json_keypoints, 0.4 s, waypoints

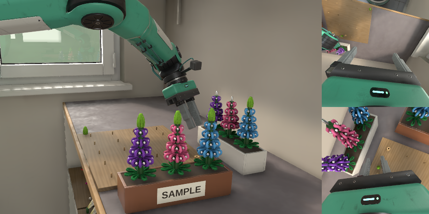R 734 -274 103, 26 -43 -86, -86 -51 0, 31. L 626 62 431, 0 0 -100, 0 100 0, 110. Base. Camera 315 -996 358, 38 89 -25, 92 -39 2
{"right": {"points": [702.7, -222.4, 206.6, 756.0, -261.5, 103.2, 711.8, -287.5, 103.0]}, "left": {"points": [626.3, 61.7, 551.1, 626.0, 126.9, 431.2, 626.1, -3.1, 431.0]}, "base": [0.0, 0.0, 0.000]}

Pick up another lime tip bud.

{"right": {"points": [698.8, -193.4, 181.0, 742.8, -242.6, 77.6, 694.3, -259.0, 77.4]}, "left": {"points": [626.6, 61.3, 551.0, 626.2, 126.5, 431.1, 626.3, -3.5, 430.8]}, "base": [0.4, 0.0, 0.000]}
